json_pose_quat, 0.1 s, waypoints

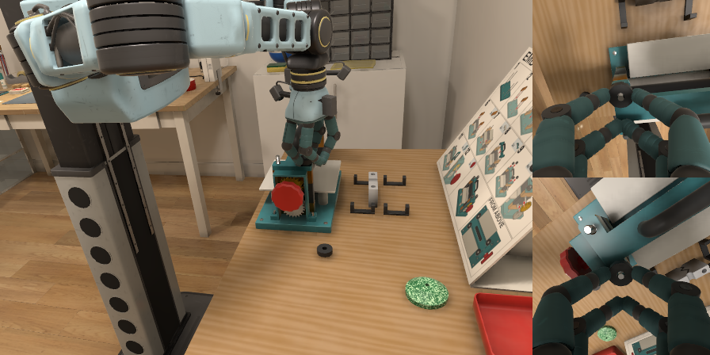R 434 -98 942, 0 0 -100, 53 85 0, 19, tips 18 -18 130, 19 17 131, -19 6 126, -19 -4 126. L 402 83 942, 0 0 -100, -13 -99 0, 19, tips 19 17 130, 19 -18 131, -19 -4 126, -19 6 126. Base. Camera 546 -757 1257, -26 85 -46, 96 24 -10
{"right": {"position": [0.434, -0.098, 0.942], "rotation": [0.001, -0.277, -0.961, 0.000], "gripper": 0.019, "thumb": [0.018, -0.018, 0.130], "index": [0.019, 0.017, 0.131], "middle": [-0.019, 0.006, 0.126], "ring": [-0.019, -0.004, 0.126]}, "left": {"position": [0.402, 0.083, 0.942], "rotation": [0.001, -0.998, 0.063, 0.000], "gripper": 0.019, "thumb": [0.019, 0.017, 0.130], "index": [0.019, -0.018, 0.131], "middle": [-0.019, -0.004, 0.126], "ring": [-0.019, 0.006, 0.126]}, "base": [0.000, 0.000, 0.000]}

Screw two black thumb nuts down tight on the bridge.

{"right": {"position": [0.434, -0.097, 0.943], "rotation": [0.001, -0.282, -0.959, 0.000], "gripper": 0.004, "thumb": [0.019, 0.007, 0.118], "index": [0.019, -0.022, 0.106], "middle": [-0.019, -0.019, 0.110], "ring": [-0.019, 0.020, 0.109]}, "left": {"position": [0.402, 0.083, 0.943], "rotation": [-0.002, -0.997, 0.071, -0.002], "gripper": 0.004, "thumb": [0.018, -0.003, 0.121], "index": [0.019, 0.015, 0.113], "middle": [-0.019, 0.012, 0.116], "ring": [-0.019, -0.012, 0.115]}, "base": [0.000, 0.000, -0.001]}
